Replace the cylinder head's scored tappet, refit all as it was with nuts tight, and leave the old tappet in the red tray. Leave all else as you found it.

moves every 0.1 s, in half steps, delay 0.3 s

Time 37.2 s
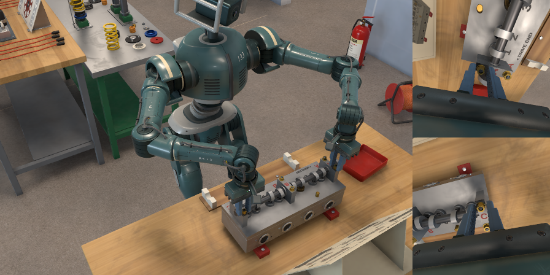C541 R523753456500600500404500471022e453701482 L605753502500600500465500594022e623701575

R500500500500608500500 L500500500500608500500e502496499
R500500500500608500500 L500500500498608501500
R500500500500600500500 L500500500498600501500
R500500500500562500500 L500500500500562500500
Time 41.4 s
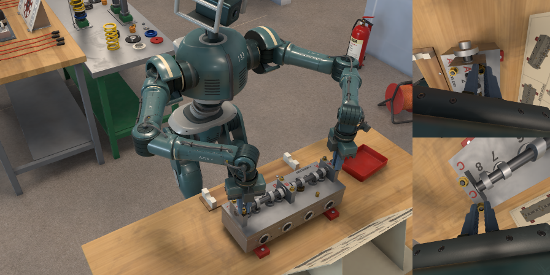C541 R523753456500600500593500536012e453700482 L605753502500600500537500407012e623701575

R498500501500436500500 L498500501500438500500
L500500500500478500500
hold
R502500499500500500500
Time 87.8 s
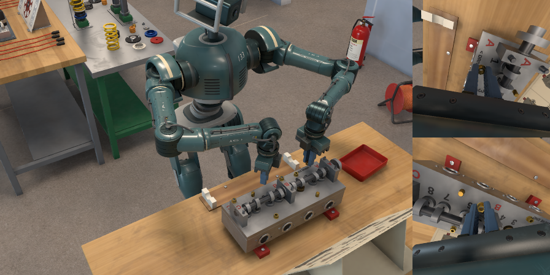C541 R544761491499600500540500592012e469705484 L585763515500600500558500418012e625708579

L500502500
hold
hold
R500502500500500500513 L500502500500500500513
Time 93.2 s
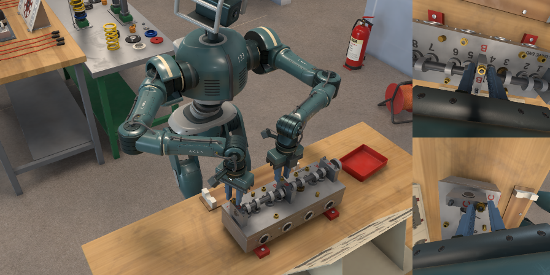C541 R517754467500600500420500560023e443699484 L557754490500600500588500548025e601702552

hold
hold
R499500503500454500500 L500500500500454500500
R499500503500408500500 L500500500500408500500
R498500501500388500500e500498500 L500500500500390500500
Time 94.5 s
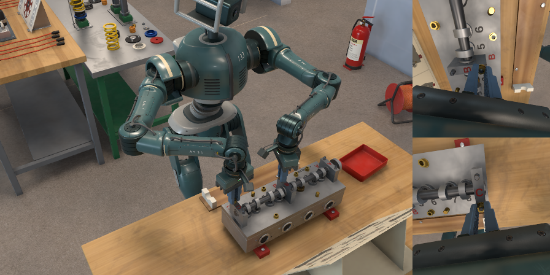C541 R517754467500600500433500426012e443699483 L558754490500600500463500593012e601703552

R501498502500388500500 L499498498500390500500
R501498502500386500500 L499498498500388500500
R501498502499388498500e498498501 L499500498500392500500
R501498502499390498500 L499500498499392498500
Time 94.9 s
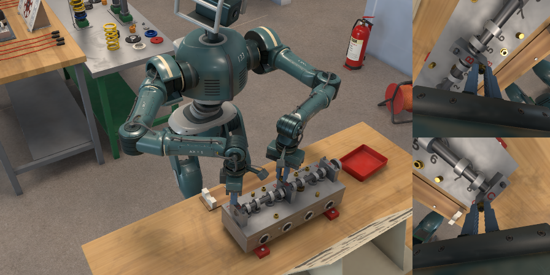C541 R517754467500600500509500400012e443700483 L557754491500600501407500537012e601704552

R501498502500388500500 L499500498499390498500e500496500
R501498502500388500500 L499500498499390498500
R501498502500388500500e498498501 L499500498500392500500
R499498503500388500500 L500500500500392500500
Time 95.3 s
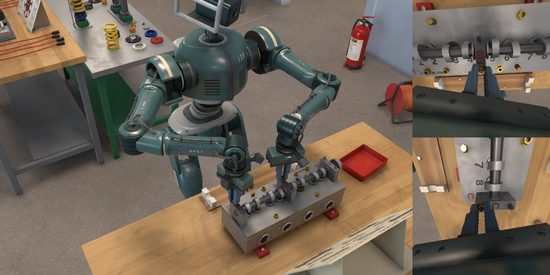C541 R517754467500600500580500440012e443700483 L557754491500600501409500458012e601704552

R499498503500390500500 L500500500500390500500
R499498503500388500500e498498501 L500498500499388498500
R499498503500388500500 L502500499499390498500
R499498503502388499500 L502500499500392500500
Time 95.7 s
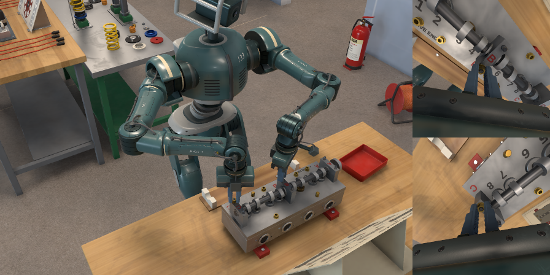C541 R517754467500600500598500519012e443700483 L557754490500600501468500405012e601705552

R499498503502394499510e500498500 L500500500500398500510e500504500
R499500503500432500500 L500500500500434500500
hold
L500500500
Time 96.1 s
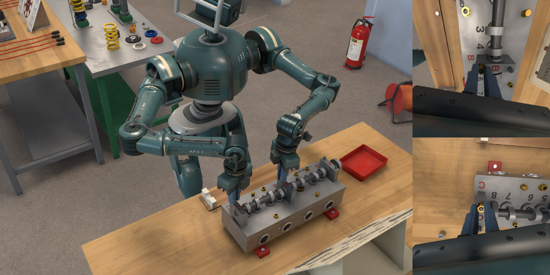C541 R517754467500600500561500579012e443700483 L557754490500600500538500408012e601706552

hold
hold
R500498500500544500500 L500500500500544500500
R500498500500590500500 L500500500500588500500
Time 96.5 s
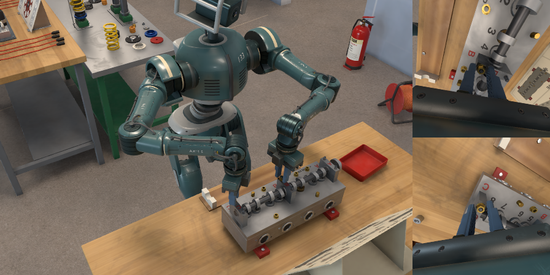C541 R517754467500600500535500594022e443700483 L557754490500600500563500422022e601706552

R500500500500606500500 L500500500500606500500e500494500
R500502500500608500500 L500500500500608500500
R500502500500608500500e500496500 L500500500500608500500
R500500500501610502500 L500500500500610500500
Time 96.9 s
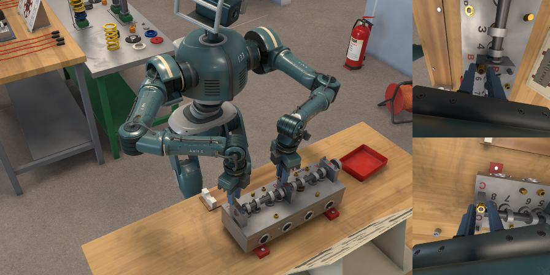C541 R517753467500600500577500563022e443700483 L557754490500600500516500401022e601706552

R500500500501608502500 L500498500500608500500
R500500500500606500500 L500500500500608500500
R500500500500608500500e498496501 L500500500498608501500e502494499
R500500500500608500500 L500500500499608503500
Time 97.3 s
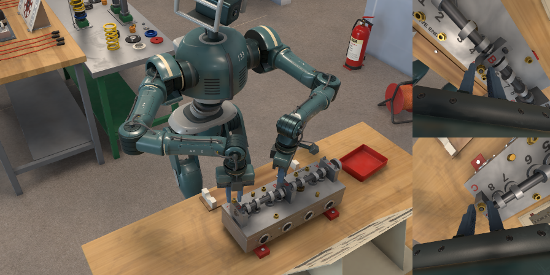C541 R517754467499600500599501488022e444700483 L557754490500600500440501420022e600705552

R500500500500608500500 L500498500500608500500
R500498500500608500500 L500500500500608500500e500494500
R499500498500608500500 L500500500500608500500
R500500500500610500500e500494500 L500500500500608500500e500498500
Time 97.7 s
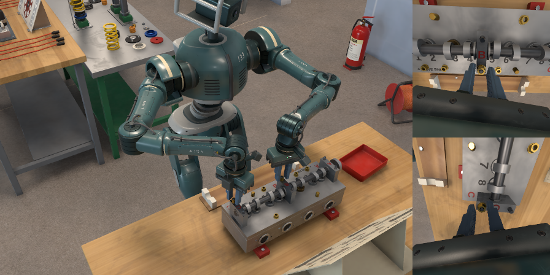C541 R517754467500600500560500420022e443700483 L558754490500600500401500488022e601704552

R500500500503608501500 L500500500500608500500
R500498500500608500500 L500500500500608500500e500496500
R500500500500608500500 L500500500500608500500
R500500500500606500500 L500500500500606500500
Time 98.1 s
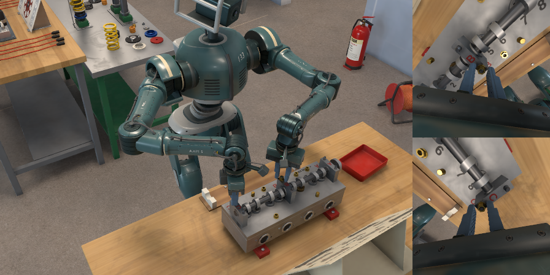C541 R517753467500600500484500401022e443699483 L557754490500600500422500563022e601704552

R500500500500608500500 L500500500500608500500e500496500
R500500500500606500500 L500500500500608500500
R500500500502608499500e500496500 L500500500498608501500e502498499
R500500500502608499500 L500500500498608501500
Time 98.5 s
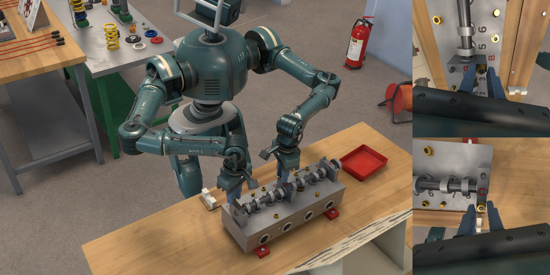C541 R517753467500600500418500443022e443700484 L557754490500600500492500600022e601703552

R500500500501608502500 L500500500500606500500e500494500
R500500500501608502500 L500498500500606500500
R500502500500606500500 L500500500500608500500
R500502500500598500500 L500502500500600500500
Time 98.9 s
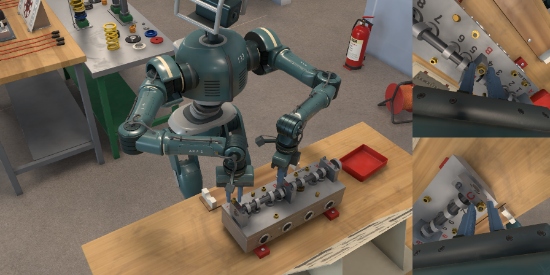C541 R517753467500600500402500520022e443699484 L557754490500600500566500575022e601702552

R500500500500564500500 L499500498500564500500
hold
L500500500
R500500500500500500478 L500500500500500500478
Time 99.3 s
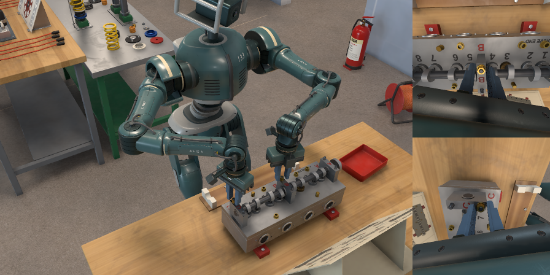C541 R517754467500600500436500576022e443699483 L557754490501600500599499517022e601703552

hold
hold
hold
hold
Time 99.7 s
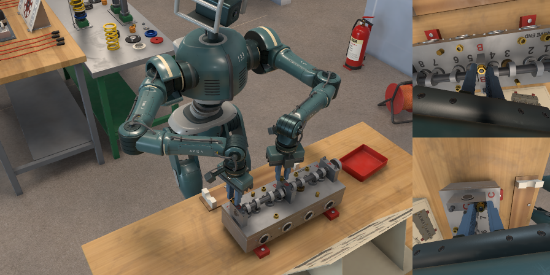C541 R517754467500600500437500578014e443699483 L557754490501600500599499515013e601703552

hold
R498498501500454500500 L500500500500454500500e503492503
R498498501500410500500 L500500500500410500500
R500498500500392500500e498498501 L498500501500392500500
R500498500500392500500 L498500501500392500500
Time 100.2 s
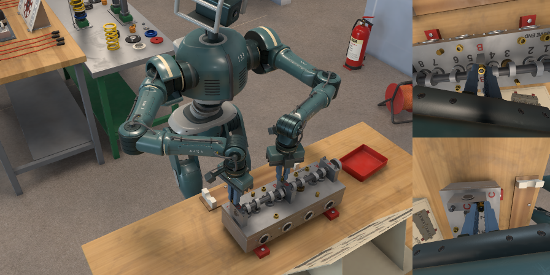C541 R517754467500600500428500569012e443699483 L558754490500600500596499528012e601702552

R500498500500392500500 L498500501500392500500
R500498500500392500500e498498501 L498500501500394500500
R500498500499390498500 L498500501500392500500
R500498500499394498500 L498500501500394500500e500500500
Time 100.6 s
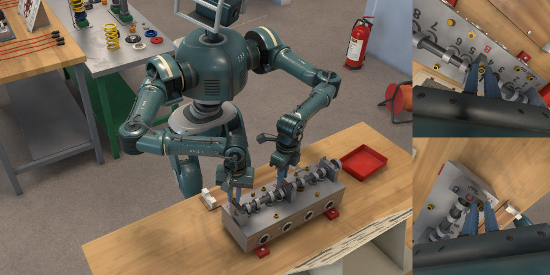C541 R517754467500600500400500497012e444700483 L558754490500600500547500588012e601703552

R500498500500392500500 L497500499500392500500
R500498500500392500500 L497500499500392500500
R501498502500392500500e500496500 L497500499500392500500e500500500
R501498502500390500500 L497500499500392500500
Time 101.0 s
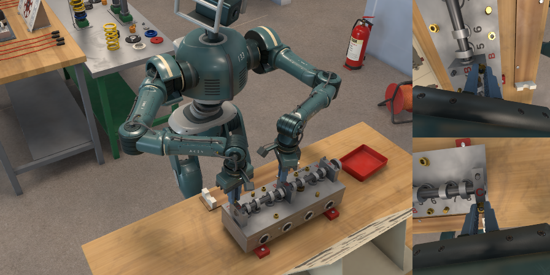C541 R517754467500600500434500425012e443700483 L558754490500600500469500595012e601703552

R501498502500392500500 L499500498500392500500
R501498502501392497500 L499500498500392500500
R501498502501392497500e498496501 L499500498500392500500e497502497
R501498502500392500500 L499500498500392500500
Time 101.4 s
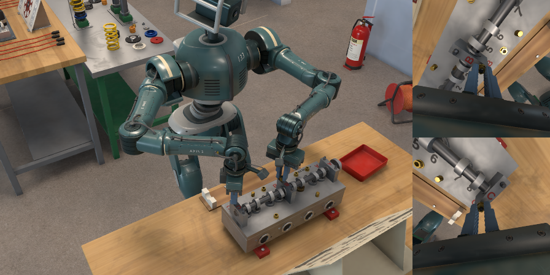C541 R517753467499600500508500400012e444700483 L558754491500600500410500543012e601704552

R501500502500392500500 L499500498500392500500
R501498502500394500500 L499500498500394500500e500496500
R501498502500394500500 L499500498500394500500
R501498502500390500500e498498501 L501500497500392500500
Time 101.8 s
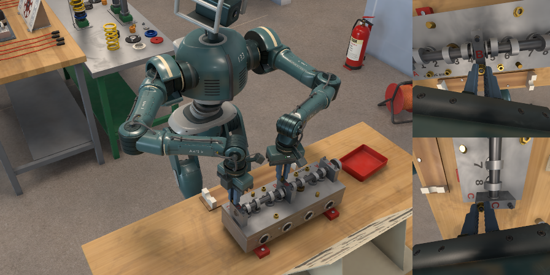C541 R517753467500600500578500437012e443700483 L557753491500600500407500464012e601705552

R501498502500392500500 L501500497500392500500
R499498503500392500500 L501500497499392498500
R499498503502390499500e496498501 L502500499499390498500
R499498503502392499500 L502500499500390500500
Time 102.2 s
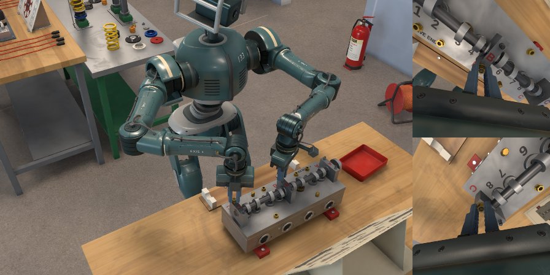C541 R517753467499600500599501512012e444700483 L557753490500600500460500408012e601705552

R499498503500392500500 L502500499500392500500
R499500503500398500510e498498501 L502500499500400500510e500502500
R499500503502436499500 L502500499501436497500
R498500501502476499500 L500500500502476499500
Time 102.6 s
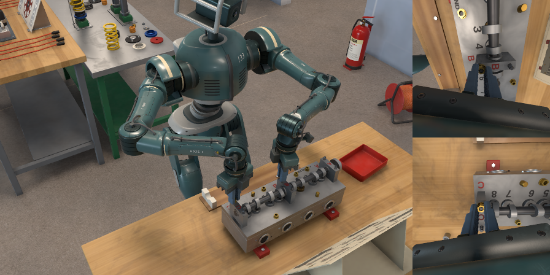C541 R517753467500600500560501580012e444700483 L557753490500600500538500408012e601706552

R499500498 L498500501500496500500
hold
hold
hold
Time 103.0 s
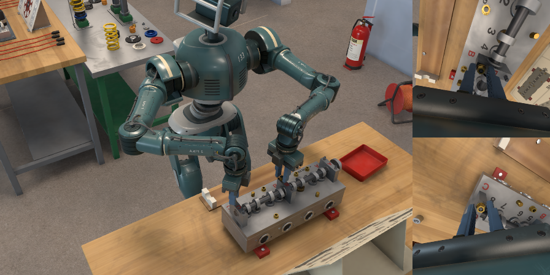C541 R517753467500600500535500594022e443700484 L557753490500600500563500423022e600706552

hold
R500500500500546500500 L500500500500546500500
R500500500500590500500 L500500500500590500500
R500500500500606500500e500496500 L500500500500606500500e499492498
R500500500501606502500 L500500500500606500500
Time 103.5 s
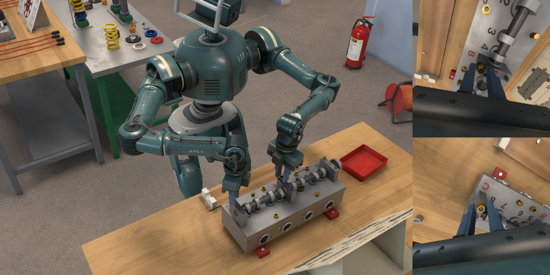C541 R517753467500600500538500592022e443700483 L557753490500600500560500420022e600706552

R500500500501608502500 L500500500501608502500
R500500500500610500500 L500500500501608502500e503492503
R500500500500610500500 L500500500500610500500
R500500500501606502500 L500500500498608501500
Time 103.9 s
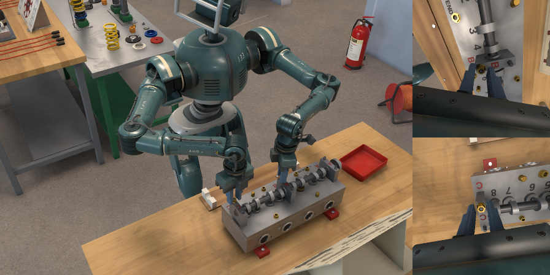C541 R517753467500600500592500538022e443700483 L557753490501600500486500401022e600705552

R500500500501606502500e500496500 L500500500500606500500
R500500500500608500500 L502500499500606500500
R500500500500608500500 L500500500500608500500
R498502501501606502500e502498499 L498502501500608500500e500504500
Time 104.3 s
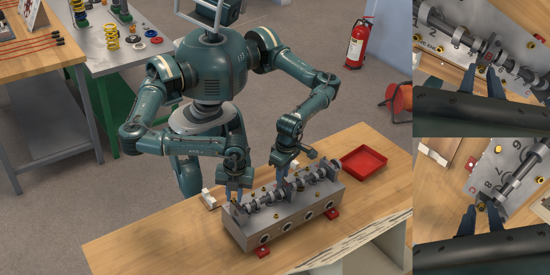C541 R517753467500600500591500459022e443700483 L557753490500600500419500442022e601704552

R500500500501608502500 L500500500500608500500
R500498500500608500500 L500498500500608500500e499490498
R500498500500610500500 L499498498501608502500
R500500500500608500500e498496501 L500500500501606502500
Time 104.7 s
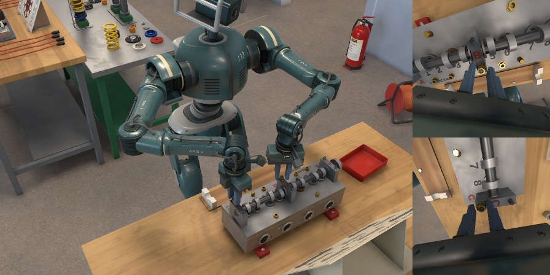C541 R517753467500600500534500406022e443700483 L557754490500600500402500518022e601704552

R500500500500608500500 L500502500500608500500
R500500500500606500500 L500500500498608501500
R500500500503606501500e502498499 L500500500498608501500e502492499
R500500500503606501500 L500500500500606500500
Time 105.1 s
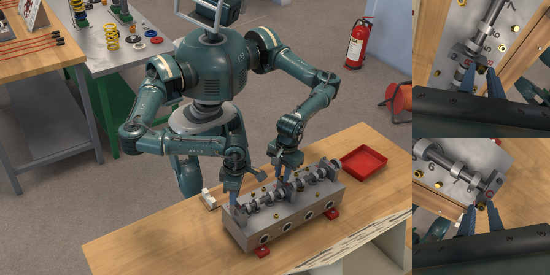C541 R517753467500600500455500411022e443699484 L557753490500600501445499583022e601703552

R500500500500608500500 L500500500500608500500
R500502500500608500500 L500500500500608500500
R500500500500608500500e498494501 L500500500498608501500
R500500500501608502500 L500500500498608501500
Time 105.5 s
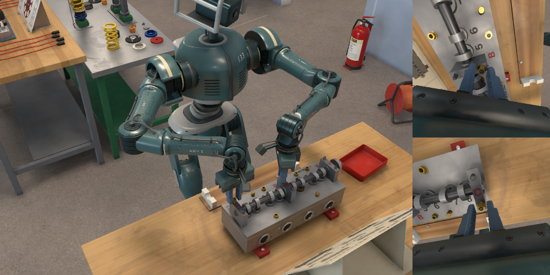C541 R517753467500600500405500470022e443699483 L557753490500600500522499598022e601702552

R500498500500608500500 L500500500500608500500e500494500
R500500500500600500500 L500500500500600500500
R500500500500564500500 L500500500500562500500
L500500500500524500500
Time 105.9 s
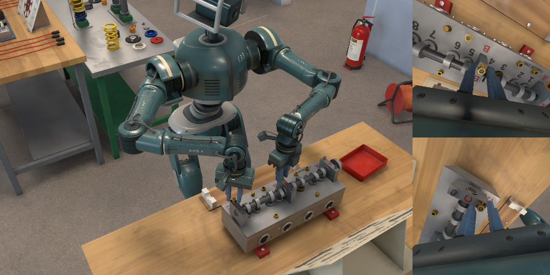C541 R517753467500600500412500548022e443699484 L557753490500600500586500551022e601702552

hold
R500500500500500500478 L500500500500500500478
hold
L500500500
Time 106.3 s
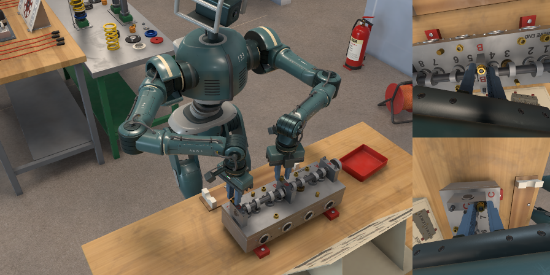C541 R517753467500600500437500578022e443699484 L557753490500600500599500515022e601702552

hold
hold
hold
R498500501500454500500 L500500500500454500500
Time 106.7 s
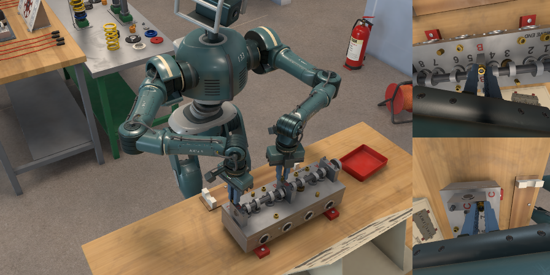C541 R517753467500600500437500578012e443699483 L557753490500600500599500516012e601702552

R498500501500410500500e498496501 L500500500500410500500
R498500501500394500500 L500500500500394500500e499496498
R500500500500392500500 L498500501500394500500
R500500500500392500500 L498500501500392500500
R500500500500392500500 L498500501500392500500
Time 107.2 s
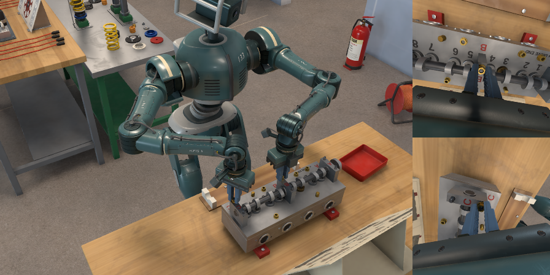C541 R517753467500600500407500536012e443699484 L558753490500600500578500563012e601702552

R500500500500394500500e498496501 L498500501500392500500
R500500500499392498500 L498500501500392500500
R500500500499392498500 L497500499500394500500e501500502
R500500500500392500500 L497500499500392500500
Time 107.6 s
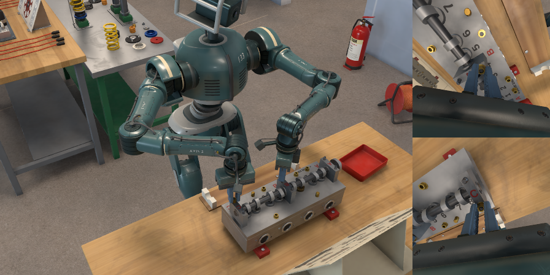C541 R517753467500600500410500457012e444699483 L558753490500600500508500600012e601703552

R500500500500392500500 L497500499500392500500
R501500502500392500500 L499500498500394500500e500500500
R501500502500394500500e498498501 L499500498500394500500
R501500502502392499500 L499500498500390500500
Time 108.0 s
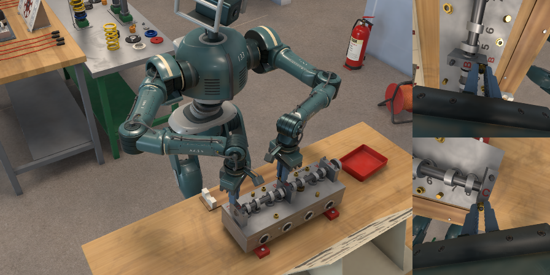C541 R517753467500600500469500405012e443699483 L558753491500600500433500575012e601703552

R501500502502392499500 L499500498500392500500
R501500502499392498500e498498501 L499500498500394500500
R501500502499390498500 L499500498500392500500
R501500502502392499500 L499500498500392500500e500496500
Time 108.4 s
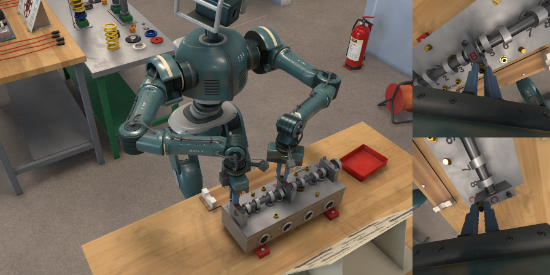C541 R517753467499600500546500411012e444700483 L557753491500600500400500505012e601704552

R501500502502392499500 L499500498500392500500
R501500502500392500500 L499500498500392500500
R499500503500394500500 L501500497500392500500
R499500503500394500500e498498501 L502500499500392500500
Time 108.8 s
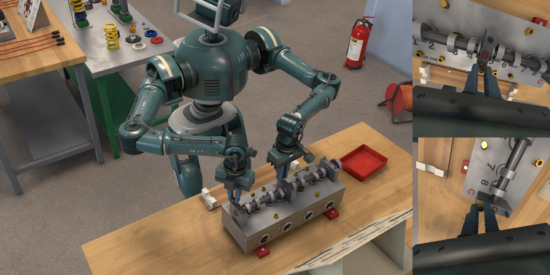C541 R517753467500600500596500473012e443700483 L557753491500600500428500431012e601704552

R499500503500392500500 L502500499502392499500
R499500503502392499500 L502500499501392497500
R499500503502390499500e498498501 L502500499501390497500e497500497
R499500503500400500510 L502500499500400500510
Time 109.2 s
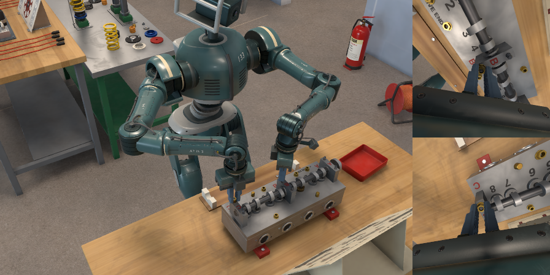C541 R517753467500600499587501549012e443700483 L557753490500600500499500400012e601705552

R499500503500436500500 L500500500500436500500
R500500500502476499500
hold
R500500500500500500500
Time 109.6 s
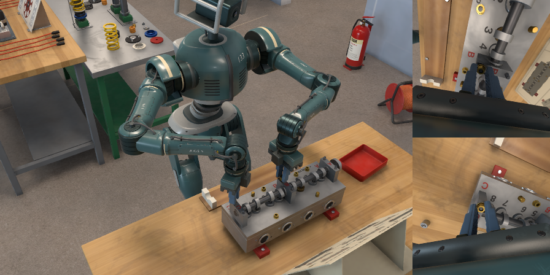C541 R517753468500600500537501593022e443700483 L557753490500600500562500422022e601706552

hold
R500500500
hold
hold
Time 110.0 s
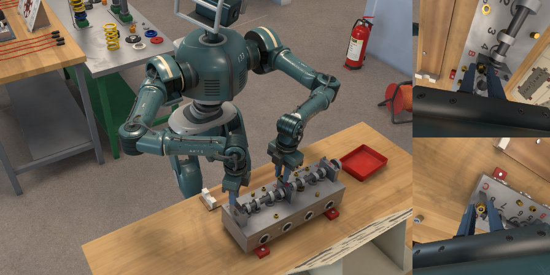C541 R517753467500600500535500594022e443700483 L557753490500600500563500422022e600706552

R500500500500546500500 L500500500500544500500
R500500500500590500500 L500500500500588500500
R500500500500606500500e500496500 L500500500500606500500e503490503
R500500500500606500500 L500500500498608501500
R500500500500608500500 L502498499498608501500
R500500500501608502500 L500500500500606500500
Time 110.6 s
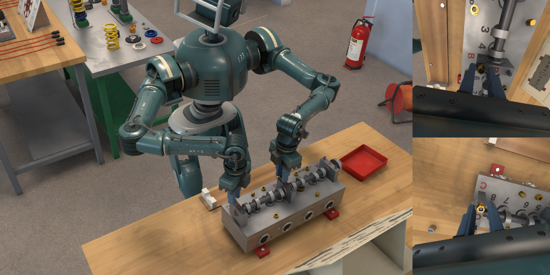C541 R517753467500600500571500571022e443700483 L557753490500600500526500403022e600705552

R500500500501608502500e500496500 L500500500500608500500
R500500500500606500500 L500502500500606500500
R500500500500608500500 L500502500500606500500
R500502500500608500500e500498500 L500502500500608500500e499494498
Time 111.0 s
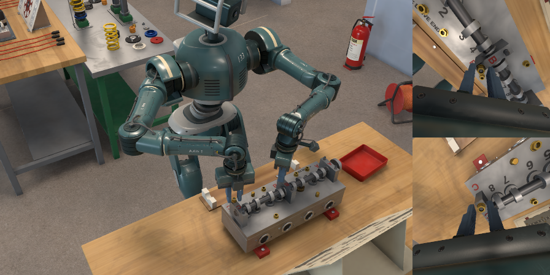C541 R517753467500600500600500498022e444700483 L557753490500600500448500415022e601704552

R500500500500608500500 L500498500500610500500
R500498500501606502500 L500498500500608500500
R500498500501608502500 L500498500500608500500
R500502500500608500500e500496500 L500500500500606500500e499492498
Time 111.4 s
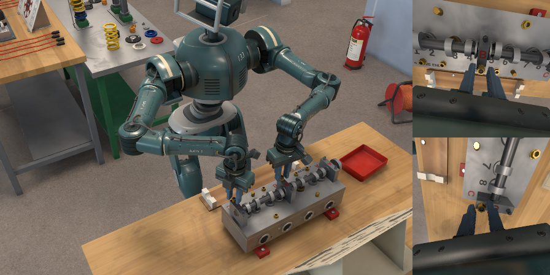C541 R517753467500600500568500427022e443699484 L557753490500600500402500478022e601704552

R500502500500608500500 L500500500500608500500
R500498500500608500500 L500500500500608500500
R500500500500608500500 L500500500500608500500
R500500500500608500500e498496501 L500500500500608500500
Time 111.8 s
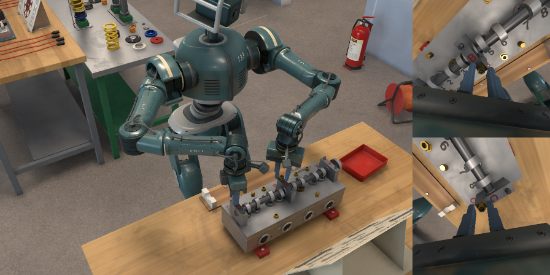C541 R517753467500600500494500400022e443699483 L557753490500600500417500555022e601703552

R500500500500608500500 L500500500500608500500e500494500
R500498500500608500500 L500500500501608502500
R500502500502608499500 L500500500501608502500
R500502500502608499500 L500502500498608501500
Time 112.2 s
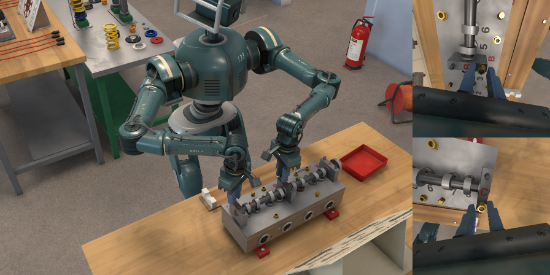C541 R517753467500600500424499435022e443699483 L557753490500600500482500598022e601703552

R500500500500608500500 L500500500498608501500e503494501
R500498500500608500500e498494501 L500500500500608500500
R500498500501608502500 L500498500500608500500
R500500500501600502500 L500500500498600501500
